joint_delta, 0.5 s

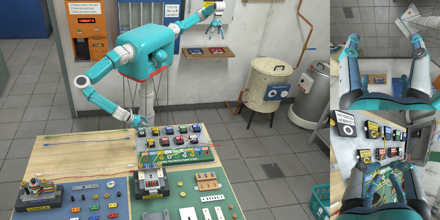R joints -20 73 -4 106 115 -49 -18, 330 -418 184, 36 64 -68, 91 -8 40, 31, tips 0 -22 123, 22 0 123, 0 22 124, -22 0 123. L joints 65 96 -29 111 -64 116 -49, 327 425 533, 0 0 -100, 0 -100 0, 126, tips 0 73 123, 73 0 123, 0 -73 123, -73 0 123. Torso joints 660. Base. Camera 1132 -1393 1267, -45 66 -60, 81 59 4

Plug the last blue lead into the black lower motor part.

R457437553538448460779501t500500500i500500500m500500500r500500500 L499500500500500499500500 B500500500
